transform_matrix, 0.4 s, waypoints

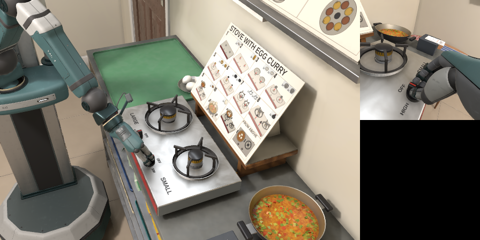R 582 380 97, 6 47 -88, 99 8 11, 8, tips 15 35 124, 21 59 126, 4 58 126. Base. Camera 1350 174 887, -72 29 -63, 37 93 0
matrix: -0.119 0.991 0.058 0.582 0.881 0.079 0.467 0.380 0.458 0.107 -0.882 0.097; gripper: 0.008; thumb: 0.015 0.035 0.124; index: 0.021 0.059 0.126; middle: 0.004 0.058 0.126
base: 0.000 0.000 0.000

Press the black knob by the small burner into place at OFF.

matrix: -0.129 0.989 0.065 0.581 0.880 0.084 0.467 0.380 0.456 0.118 -0.882 0.084; gripper: 0.000; thumb: 0.016 0.052 0.118; index: 0.020 0.048 0.121; middle: 0.004 0.051 0.122
